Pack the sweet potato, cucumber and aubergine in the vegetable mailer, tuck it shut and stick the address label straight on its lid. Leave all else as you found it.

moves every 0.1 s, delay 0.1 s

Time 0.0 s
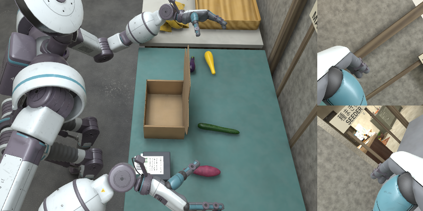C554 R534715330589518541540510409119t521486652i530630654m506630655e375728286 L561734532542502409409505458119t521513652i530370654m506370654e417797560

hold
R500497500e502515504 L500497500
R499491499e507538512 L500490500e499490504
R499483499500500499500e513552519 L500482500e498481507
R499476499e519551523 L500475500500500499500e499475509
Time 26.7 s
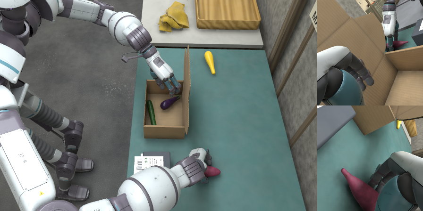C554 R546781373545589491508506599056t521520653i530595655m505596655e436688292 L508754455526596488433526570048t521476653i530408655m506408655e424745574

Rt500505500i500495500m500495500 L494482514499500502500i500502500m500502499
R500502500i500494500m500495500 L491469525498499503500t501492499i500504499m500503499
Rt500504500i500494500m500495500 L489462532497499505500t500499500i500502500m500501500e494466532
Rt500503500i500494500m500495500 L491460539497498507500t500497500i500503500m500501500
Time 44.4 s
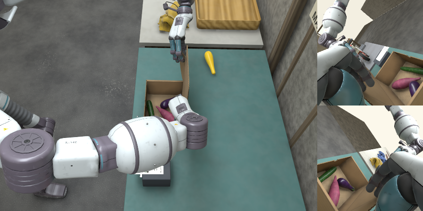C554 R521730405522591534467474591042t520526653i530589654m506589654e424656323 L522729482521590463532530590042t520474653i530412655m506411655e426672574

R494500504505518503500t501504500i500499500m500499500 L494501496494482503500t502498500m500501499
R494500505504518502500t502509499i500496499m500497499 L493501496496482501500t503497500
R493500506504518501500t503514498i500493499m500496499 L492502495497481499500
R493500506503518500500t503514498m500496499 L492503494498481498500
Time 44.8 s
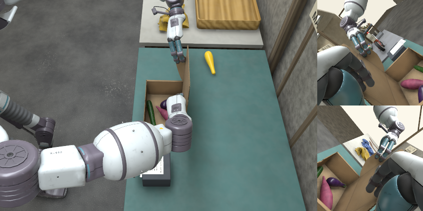C554 R519730407527590533492468594039t520528653i530586654m506588654e417655315 L520729481527589463508536593042t520474653i530412655m506411655e419672582

R494499507501518499500t502509499 L493504494499481497500t503497500m500502500
R494499508500519498500t501503500i500500501 L493504494500481497500t504497500
R494499509500519498500t501500500 L493506493500480497500
R493500510499518498500t501499500i500502501m499497500 L492506491501481497500
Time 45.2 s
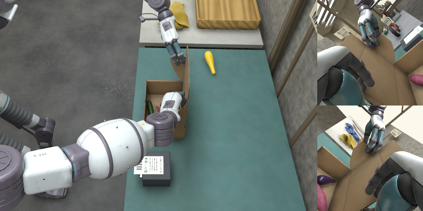C554 R517730409536590527515466593031t521534653i530582654m506587654e411651309 L518730479539588471484537592040t521472653i530412655m506411655e412667589

R495500510498514498500i500502500 L493508489502485496500m499502499
R496500509498511497500t501500500i500502500m500499500 L494508488503490496500
R497501508497509498500i500502500 L495511488504492496500t502499499m499500500
R497501509497509498500t501501500m500501500 L497509492506492496500m500499500e518436455
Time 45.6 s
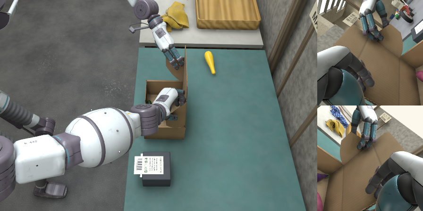C554 R515730412543589517531467589034t520530653i530585654m506584654e410641310 L516733475548586481469536588039t522472653i530412655m505413654e414646584

R497501510496508498500 L498508494507493495500e514457464
R497501509496508498500i500501500 L498510495507493496500m501499500e511478475
R498502510495507499500 L496512494506493496500t502499500e511488479
R499500510496507499500e508473525 L498509493506493496500e512490479
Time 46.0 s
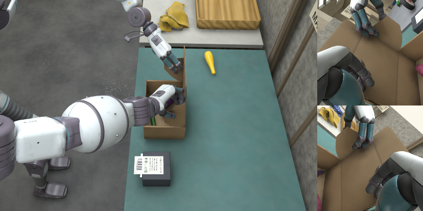C554 R514730414546588508541471586036t520529653i530586654m506585654e412630318 L515737473554584493462532587040t522472653i530412655m506412654e420630572

R499500509496506498500e507481520 L497510492506494497500t502499501e511492480
R498502505497505499500t501502500e505489514 L498509493505496498500e510496484
R499500503e503493508 L499503495
R500500502499501500500e502497504 L500501498t501499500
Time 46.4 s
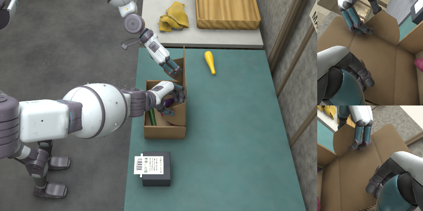C554 R514730417548588501547473584036t520529653i530586654m506585654e414622325 L514740471558582502457528586040t522473653i530412655m506412654e424627565

hold
hold
hold
R500500500
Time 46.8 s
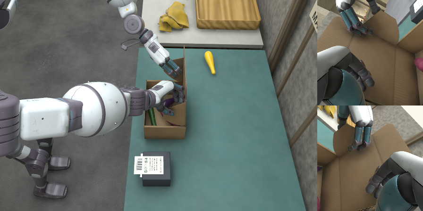C554 R514730417548588500547474584036t520529653i530586654m506585654e415621326 L514740471558582503457528586041t522473653i530412655m506412654e424626564

Rt502503499 Lt500499500i500501500m500501500
R498501501498498499500t502508499i500496500m500499500 L499502499502501498500i500505500m500504500
R497502503497497499500t503514497i500492498m500496499 L498505498504503497500e502503499
R496502504496496499500t503518496i500490498m500495499 L497506497505504497500t500499500i500505500m500504500e502506501
R496502504496496499500m500496499 L497507497505504497500i500505500m500504500e502507502
R496501504496496498500t501512497i500494499m500496499 L497506498505503496500i500505500m500504500e502505501
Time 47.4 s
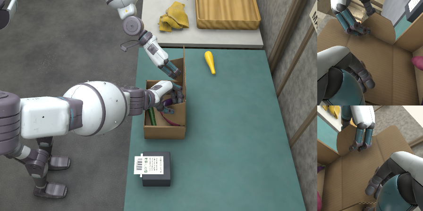C554 R513731418549587499544476587022t521538652i530579653m506582653e415620327 L513741470560580504461525589036t521473653i530416655m506416654e425628564

R495502504496496498500m500496499e501499502 L496507498505504496500i500505500m500504500e502507501
R495502503496496498500t501507499i500497500e501499502 L496506497505504497500i500505500m500504501e502507501
R496502503495496499500t501506499i500497500m500497500e501499502 L496506497505504497500i500505500m500504501e502506501
R496501504495496499500t501506498i500497499m500497500e501498503 L497505497505503497500i500505500m500505500e503506500
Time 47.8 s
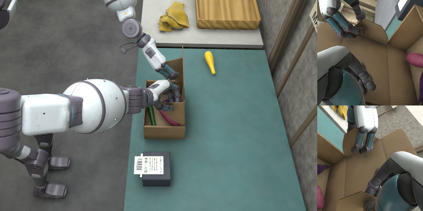C554 R511732419552585497538480590008t522547650i530573652m506577652e416619328 L512744469564576507467520592032t520474654i530422655m506420654e425630564

R497502503497497499500t501507498i500496499m500496500e501499502 L498505498503502498500i500505500m500506500e502505500
L499502499501501499500i500505500m500506500e501503500
Li500505500m500505500
Rt501506499i500497500m500498500 Li500506500m500506500
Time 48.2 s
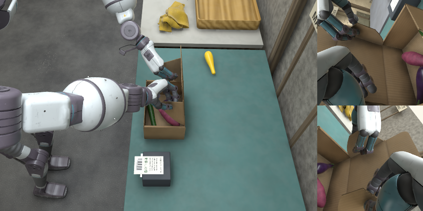C554 R510732420553584495534484592002t522550649i530570651m506573652e416619329 L511745469567574508470517594025t520474654i530428655m506427655e426631564

R500500500 L500500500i500506500m500506500
Rt501507498i500496499m500498500 Lm500506500
Rt501508498i500495499m500497500 Lt502492499i500502499m500500499
Lt502486498i500504498m500500498
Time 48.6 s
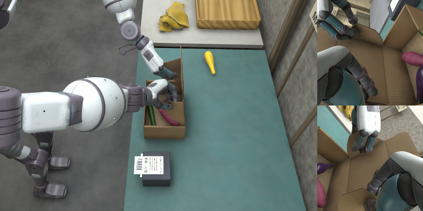C554 R510732419553584495534484592000t522550650i530570652m506572652e416619329 L511745469567574508470517594018t520473654i530435655m506434655e426631564

Ri500495499 Lt502480496i499507496m500501497
Rt502509497i500494498m500497499 Lt502481496i499508496m500503498
Rt502510497 Lt501484496i499507497m500505499
Lt501491498i500504499
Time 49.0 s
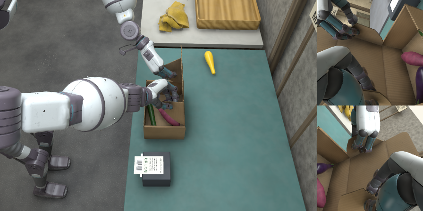C554 R510732419553584495535484592000t521551651i530569653m506571653e416619329 L511745469567574508470517594001t522459652i529441652m506435652e426632564

Ri499494498 Lt500494499i500503500m500503500
Ri499493498 Lt501493498i500504499m500503499
R499502501m500496499 L500501500501500499500t501491498i500505499m500504499
R498503501499499499500 L499502500502501498500e500505503
R497503502498498498500 L499504499502502498500m500504499e500508505
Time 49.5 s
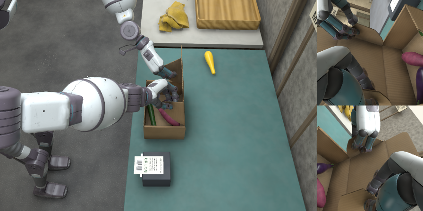C554 R510732420553584495534484592000t521550651i529569653m506570653e416619329 L511745469567573508471516594000t522460652i529442653m506437653e426632564

R497504502498498498500t502511496 L499505499502502497500t501488497i500505498m500504499e500512507
R497504502498498498500 L499505499502502497500t501486496i500506497e500511506
R497505502498498498500 L499507499502502497500t501484495i500507497m501504498e500513507
R497504502497498498500 L499506499502502497500m501504498e500512506
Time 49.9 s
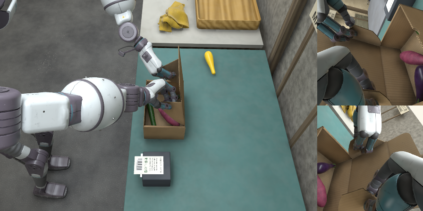C554 R508733420556583494532485594000t521550651i529569653m505569653e416619329 L510746468570571509473515595000t522460652i530443653m505438654e426635566

R498503502497498498500 L499506499502502497500t501484495i499509497m501505498e500512506
R498504503498498498500 L499507499502502497500e501513505
R498503502498498498500 L499507500502502497500e500512505
R498503502t502513496i500492497m501499500 L500507500502501498500e501512503
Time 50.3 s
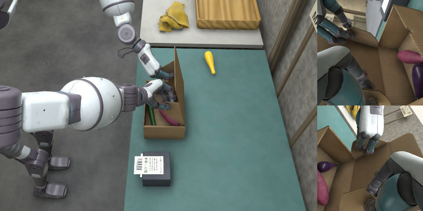C554 R507734420558581493529487595000t522550651i529569653m506568653e416619329 L509747468573567509477513596000t522460652i530443653m506439653e426639568

R500501501499499499500 L501505500e500508504
hold
hold
hold
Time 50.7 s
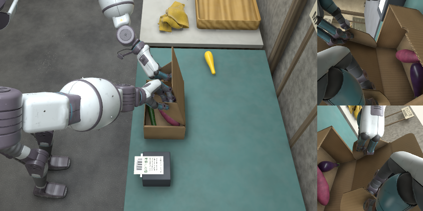C554 R506735421560580493528488595000t522550652i529570653m506568653e416620329 L509748468575566509478512597000t521460652i530443653m506440653e426642569

Lt503484496m500503499
hold
L501504500500501500500t502488497i499507497m500502499
R498503501500500498500e499508492 L501506500500501497500t500496499i500502499m500501499
R496505501500500495500e498517485 L500508501501502494500t500500499i500499500m500500499e497525511
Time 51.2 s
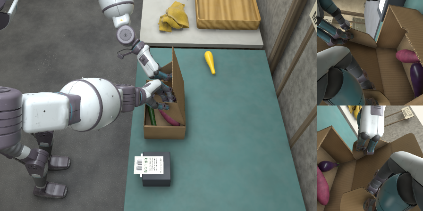C554 R506734421560580493528488595000t522550652i529570653m506568653e416619329 L509748468575565509478512597000t521460653i530443653m506440654e426642569

R492508501500500493500e498525480 L498511501501502490500t500501500m500499500e495539520
R491509501500499491500e497530478 L496511501501503488500i500499500m500498500e491548524
R489511501500499490500t501512495i500490496e495538474 L495511502500503487500t501500500e488551524
R489512500499499489500e494545472 L495509502500503487500t501502499i500497500m500496500e486550522
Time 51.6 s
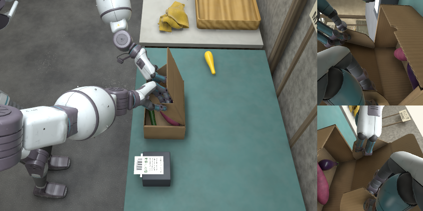C554 R503736421568573493526485595000t522551652i529570653m506568653e415627322 L508751468583555508483513598002t521463653i530442653m506439653e424654575

R489514498499499489500m499500500e492550471 L495511503501504487500t501505500i500491501m500492501e485548520
R489514497499498488500e490551473 L495511503501504487500i500487502m500488501e491529512
R490514497499498489500e489548476 L495511504501504487500t500503500i500486501m500489501e488534512
R492512497499498490500e489542481 L496510502501504487500e489533509
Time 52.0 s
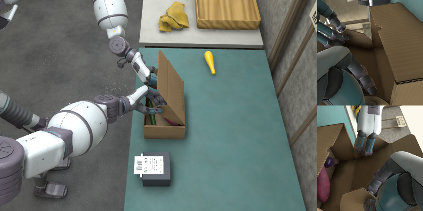C554 R499740420578562493522483596000t521550651i530569653m506569653e412645312 L506754469592540504490514599018t521469653i530432654m506429654e419670582

R494511498500498492500e491534485 L496513504501502488500t500499500i500495500e490532507
R496508498500499493500e492526489 L497510502500502488500e495523502
Re495515493 L498510501500501490500
L498509500500501491500t500498500
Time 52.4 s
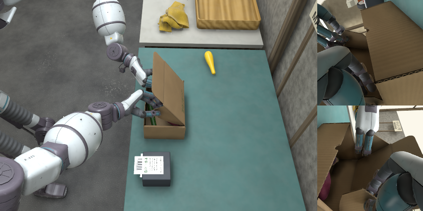C554 R497743419584553494519481596000t521551651i530569653m505570654e408660305 L505758470597523501495514599024t521469653i530425654m506424654e416683585

L499506500500500493500
L499505501500500495500
L500502500500500497500
L500502500t501498500
